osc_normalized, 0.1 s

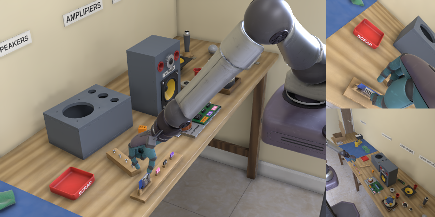R 435 308 901, 0 0 -100, 100 2 0, 13, tips 15 27 125, 15 67 125, 7 43 74, -10 40 66, -21 39 60. Base. Camera -136 1123 1691, 45 -73 -51, -86 -50 -3

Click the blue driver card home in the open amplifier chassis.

[-0.001, -0.004, -0.064, -0.002, -0.006, -0.007, 0.73, 0.000, 0.000, 0.000, 0.000, 0.000, 0.000, 0.000, 0.000, 0.000, 0.000, 0.000, 0.000, 0.000, 0.000, 0.000, 0.000, 0.000, 0.000]
